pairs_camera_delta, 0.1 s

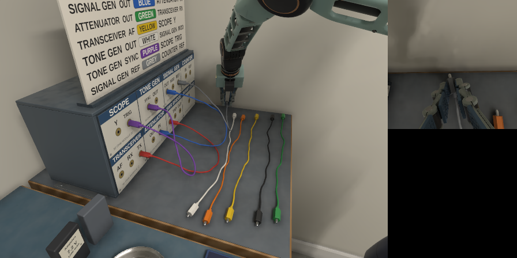R 137 -116 952, 7 48 88, 99 3 -10, 14. Camera 440, -3 -86 -51

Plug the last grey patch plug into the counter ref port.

position x=-9 y=-28 z=-19 rotation rx=-0.3 ry=-9.9 rz=-5.9 grip=-14
